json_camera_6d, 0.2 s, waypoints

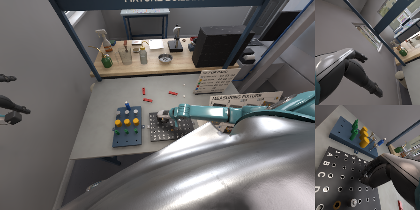R 34 108 731, -1 51 86, -90 -37 21, 8, tips 15 34 124, 24 55 125, 6 59 125. L -462 -33 354, -27 6 96, 39 92 6, 96, tips 15 12 123, 21 -106 124, 4 -106 125. Base. Head -28 56. Camera 721, 0 -56 -83
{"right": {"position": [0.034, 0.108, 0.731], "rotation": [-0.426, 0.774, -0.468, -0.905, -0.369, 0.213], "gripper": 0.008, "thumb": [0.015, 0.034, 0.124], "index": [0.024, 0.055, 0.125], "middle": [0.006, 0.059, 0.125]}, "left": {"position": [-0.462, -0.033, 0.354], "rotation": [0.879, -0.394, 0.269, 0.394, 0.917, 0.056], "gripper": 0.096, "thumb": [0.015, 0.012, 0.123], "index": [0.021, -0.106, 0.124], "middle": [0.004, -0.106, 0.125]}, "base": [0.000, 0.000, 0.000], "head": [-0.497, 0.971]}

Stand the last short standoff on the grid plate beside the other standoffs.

{"right": {"position": [0.034, 0.110, 0.733], "rotation": [-0.426, 0.774, -0.468, -0.905, -0.368, 0.213], "gripper": 0.000, "thumb": [0.014, 0.039, 0.123], "index": [0.023, 0.053, 0.124], "middle": [0.006, 0.056, 0.125]}, "left": {"position": [-0.462, -0.033, 0.354], "rotation": [0.879, -0.394, 0.269, 0.394, 0.917, 0.056], "gripper": 0.096, "thumb": [0.015, 0.012, 0.123], "index": [0.021, -0.106, 0.124], "middle": [0.004, -0.106, 0.125]}, "base": [0.000, 0.000, 0.000], "head": [-0.497, 0.971]}
